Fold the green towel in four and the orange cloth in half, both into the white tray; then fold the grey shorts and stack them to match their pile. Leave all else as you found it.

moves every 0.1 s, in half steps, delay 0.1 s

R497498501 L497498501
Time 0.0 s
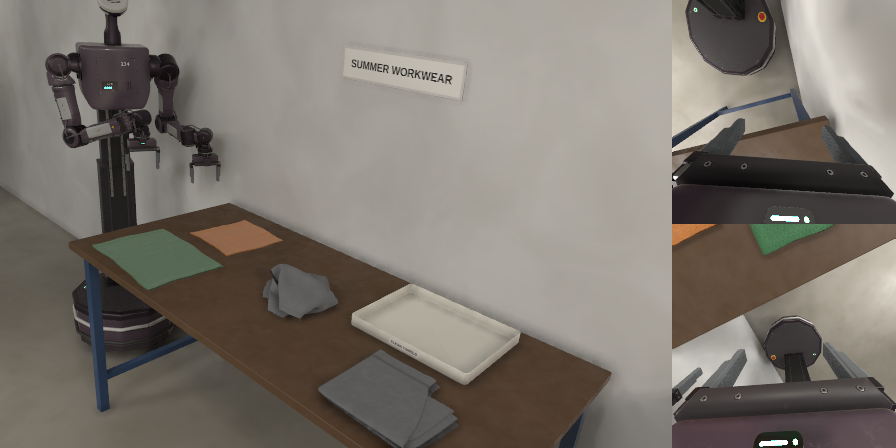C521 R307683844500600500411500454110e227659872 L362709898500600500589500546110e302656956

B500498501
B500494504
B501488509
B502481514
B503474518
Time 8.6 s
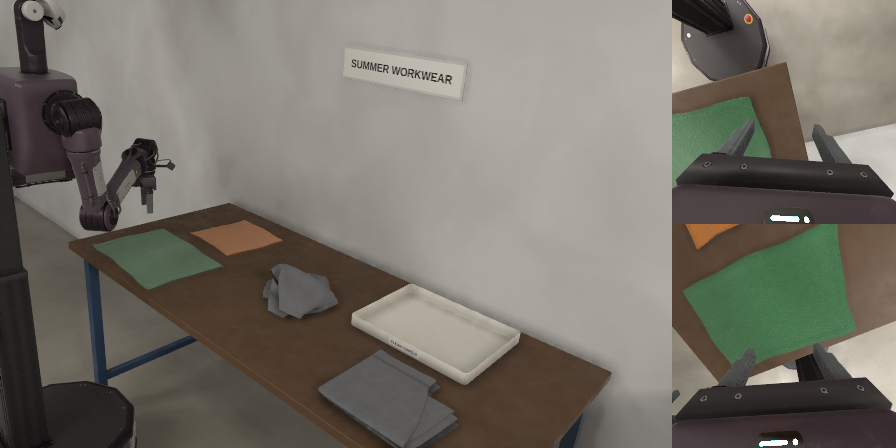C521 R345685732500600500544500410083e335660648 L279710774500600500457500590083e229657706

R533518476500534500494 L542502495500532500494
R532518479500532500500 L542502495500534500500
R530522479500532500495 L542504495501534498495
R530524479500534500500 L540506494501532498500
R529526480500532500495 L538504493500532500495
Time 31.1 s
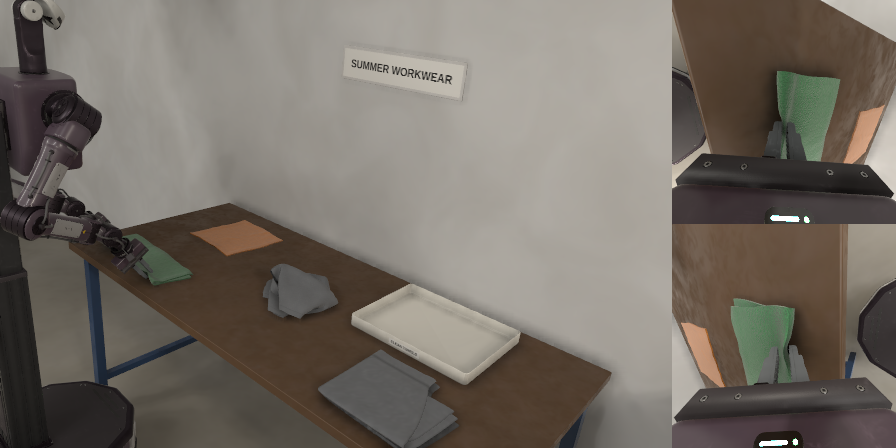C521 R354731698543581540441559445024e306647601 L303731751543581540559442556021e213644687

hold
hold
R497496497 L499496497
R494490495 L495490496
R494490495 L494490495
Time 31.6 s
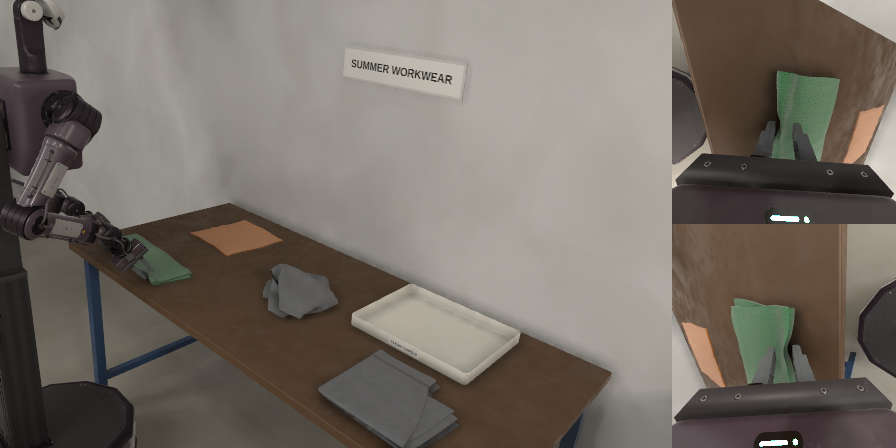C521 R353730697543581540441559445024e305646600 L303730750542581540559442556024e212643686

L495494496
hold
hold
hold
R493484492 L493486492
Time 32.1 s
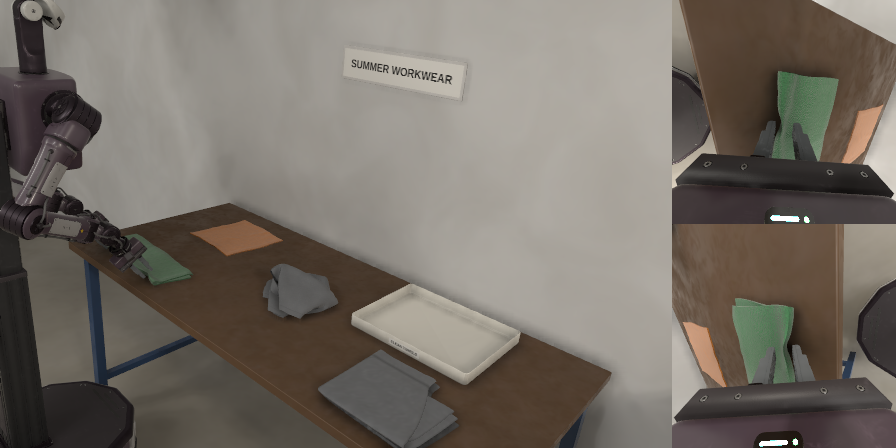C521 R353730697543581540441559445024e305646600 L302730750543581540559441556024e212643686

R483468483500498500500 L484470486
R477460478500496500500 L478458481498500499500
R478462481496492500503 L478454481
R486474491489484499500 L485462489
R493488506485476500505 L493474497499500502500
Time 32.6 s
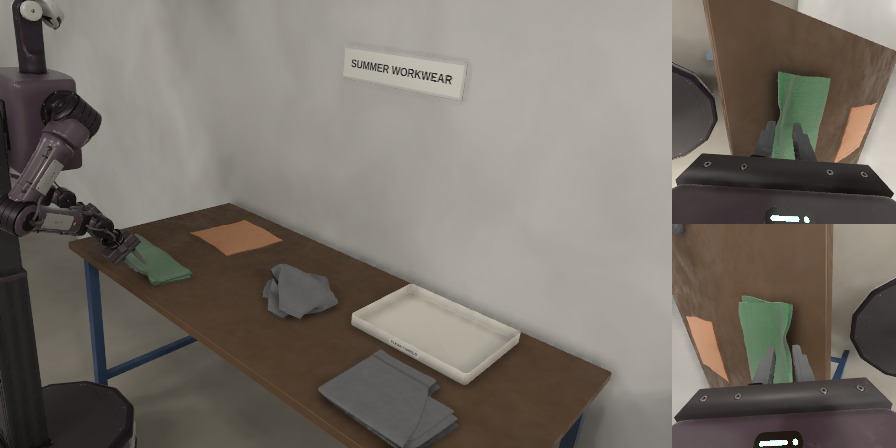C521 R348721693541582540444557440024e303641594 L298720746543581539559442556024e206637683

R496494514482474501500e527514504 L497480503
R498496519482474501504 L497482503497500501503
R497496521482472501500 L495484502497500501500
R496496522482472501505 L493488501498500504504e502496492
R497496525482472501500 L495488502
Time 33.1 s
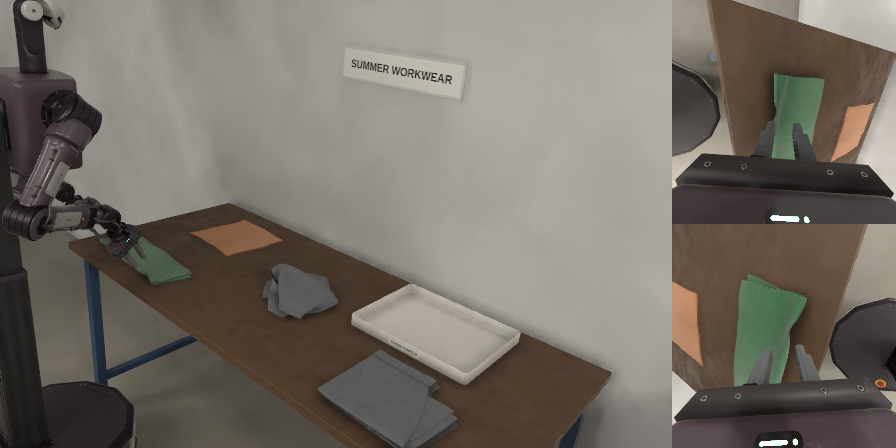C521 R347720698530589535464544418038e311646597 L296715746541583538560444557024e204634682

R498498528482472501506 L495490502499500502506
R498498532482474501500 L495492502497500501500
R497498534484474501505 L497492503497500501500
R497498534484472501500 L497492503499500502500
R497498534482472501505 L495492502498500504504
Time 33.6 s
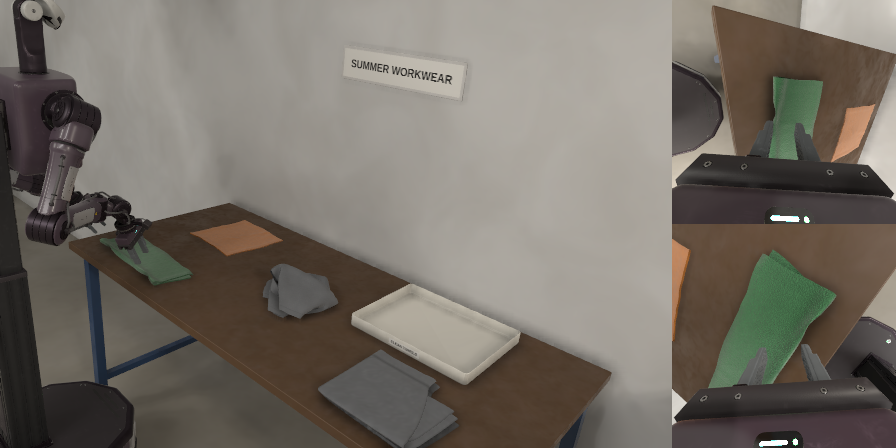C521 R347719706522594527485531406049e318652606 L295713747540584537561446558030e203633682

R497500534482472501500 L495492502
R497500534482472501504 L495490502
R497498534482474501500 L494490504499500502500
R497498534482474501500 L494490504497498503504
R496498533484472501500 L494488504
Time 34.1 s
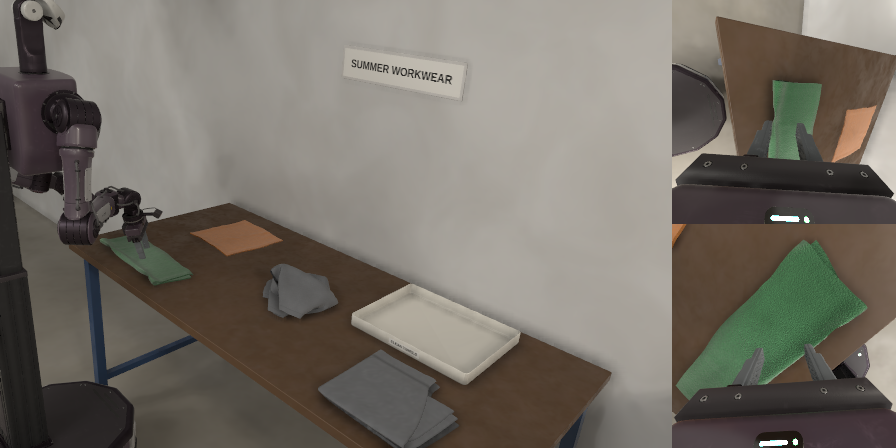C521 R346719716516598514513512402058e334659623 L293710748538586535562448559038e202632682

R495498531484472501500 L494486504499500502500
R493498530484472501500 L492484503
R493500530486472502503 L489482504498500504505
R491506529491470505500 L489480504497500503500
R489514528494470508500 L490476507496500505503
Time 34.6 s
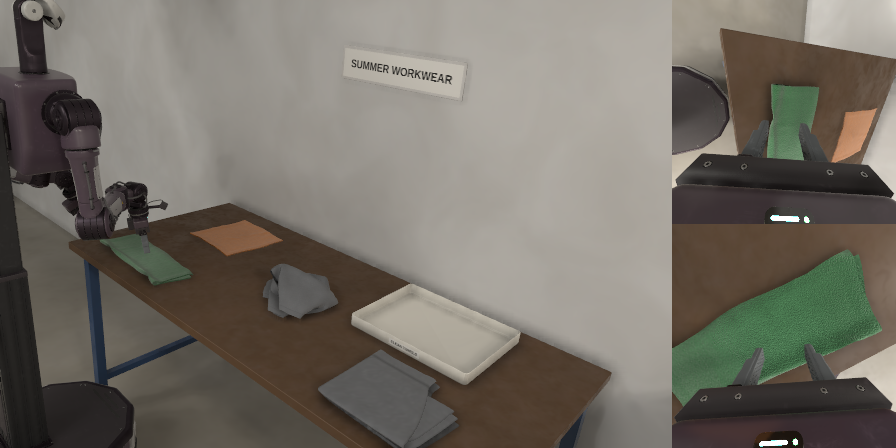C521 R345720725511599504540500408058e336660635 L291706750536587534563451560043e201631682

R487522529496470509500 L490472508496500505500
R488528530496470509500 L489472510496500505500
R489530528496470509500 L489472510496500505500
R488528525497474507500 L490472511497500503504
R491522520497480505500 L492478507497500503500
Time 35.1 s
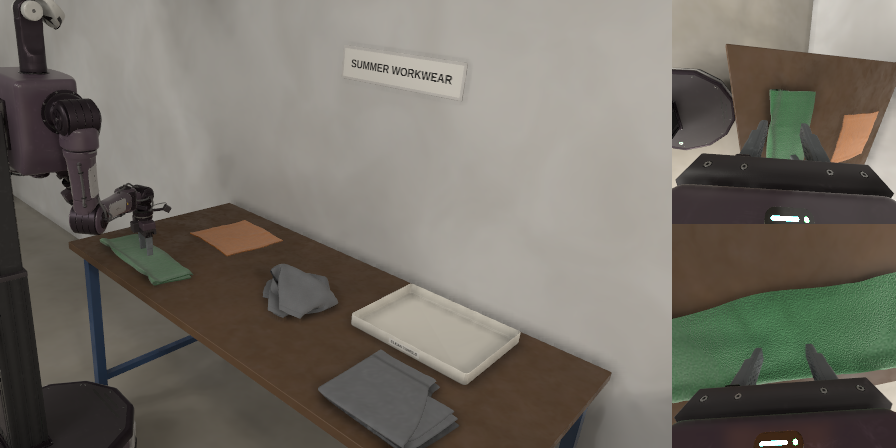C521 R342727733502600501562500422061e329660643 L289699753532590530565456562050e200631683

R492516512498484504500 L494484504
R496508505499492502500 L497490501
hold
R501498498
hold
hold
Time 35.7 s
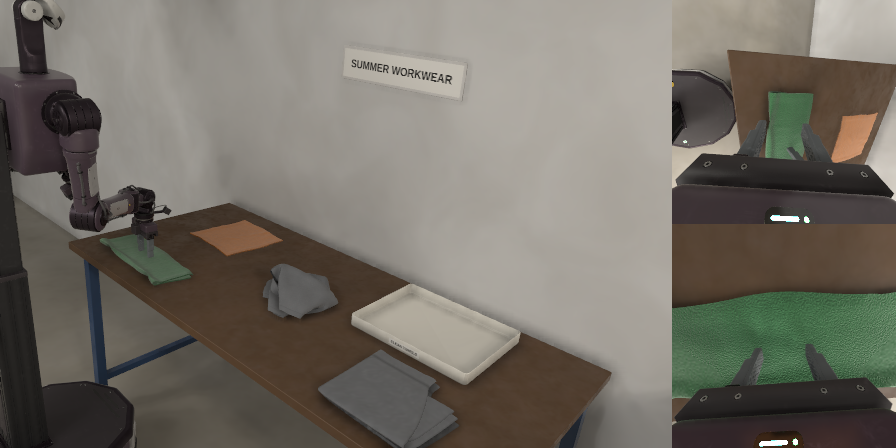C521 R340730736500600500569500428061e327660648 L288696754531590529565457563050e202631681

hold
hold
R500498496 L500498496
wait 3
R499500497
R499502497
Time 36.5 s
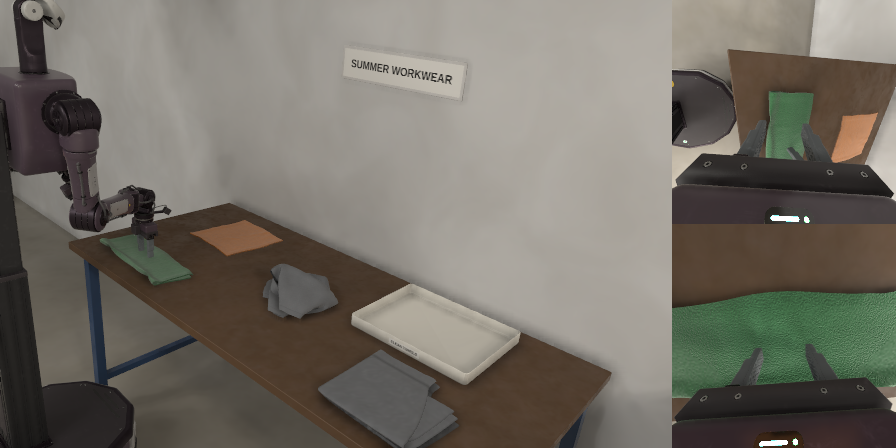C521 R340730736500600500569500428061e327660648 L288696754531590529565457563050e202631681

R499504497
R501504498
R501504498
R501504498
hold
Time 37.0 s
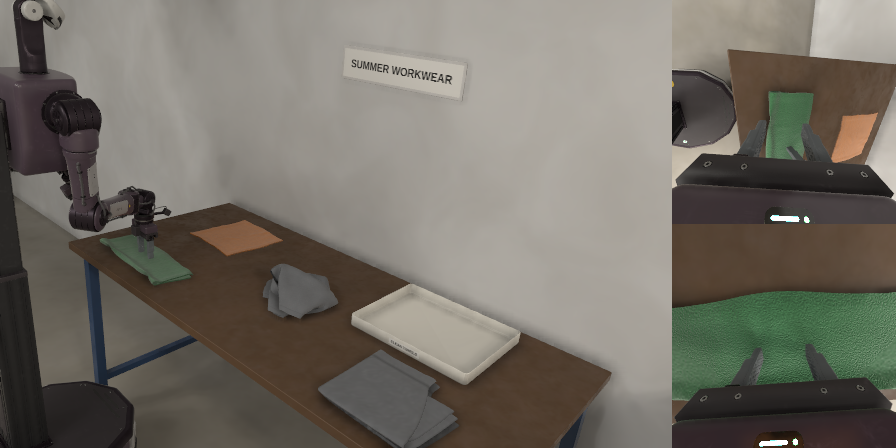C521 R340731736500600500569500428061e327660648 L288696754531590529565457563050e202631681

R499502497
R499502497
R499502497
R501502498
R501502498
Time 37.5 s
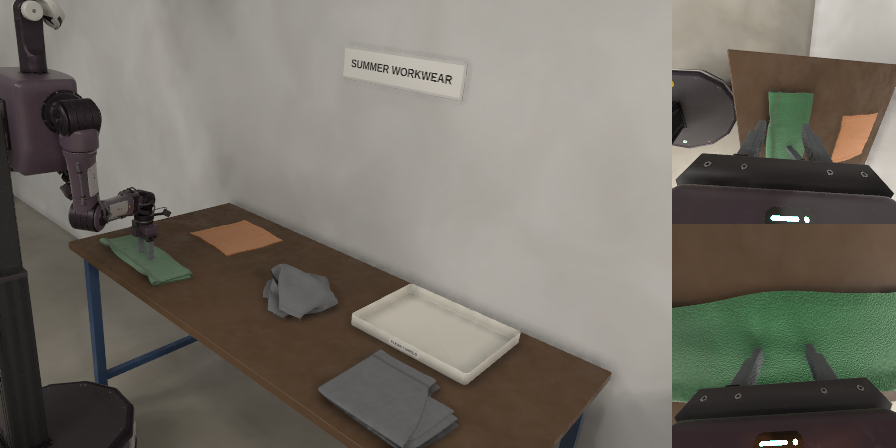C521 R340732735500600500569500428061e327660648 L288696754531590529565457563050e202631681

R501502498
R499502497
R499502497
R499502497500500500497
R501502498500500500490
